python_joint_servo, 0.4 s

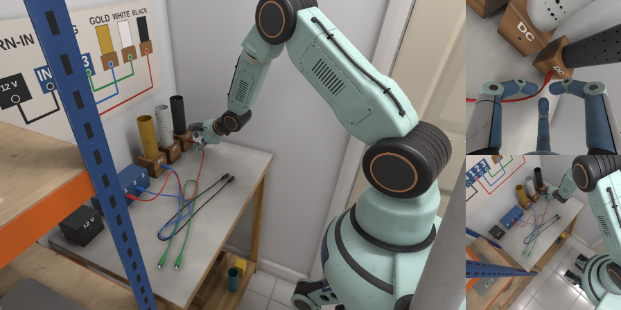R joints 22 42 109 -16 -28 72, 594 -233 64, 73 -20 -66, 9 -92 38, 21, tips 0 -18 132, 16 9 132, -16 9 132. Torso joints 275. Base. Camera 92 530 627, 35 -74 -57, -91 -42 0
arm.servo_j([0.392, 0.737, 1.894, -0.281, -0.488, 1.251])
arm.gripper.move(0.021)
arm.move_thumb(0.000, -0.018, 0.132)
arm.move_index(0.016, 0.009, 0.132)
arm.move_middle(-0.016, 0.009, 0.132)
torso.move(0.275)
base.move(0.000, 0.000, 0.000)

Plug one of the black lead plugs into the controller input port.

arm.servo_j([0.227, 0.680, 2.070, 0.402, -0.664, 0.951])
arm.gripper.move(0.020)
